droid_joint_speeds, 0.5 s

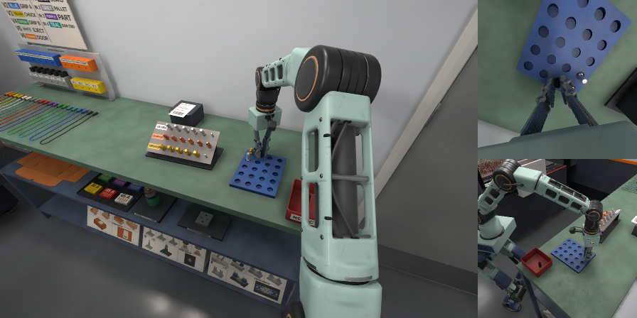R joints 15 43 16 74 -11 65 -15, 623 -55 36, 0 1 -100, -29 96 1, 14. Torso joints 298. Base. Camera 3 123 562, 74 -11 -66, -15 -99 0

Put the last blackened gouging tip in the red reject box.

[0.02, -0.17, 0.02, -0.11, 0.05, 0.28, -0.04, 1.00, 0.000, 0.000, 0.000, 0.000]
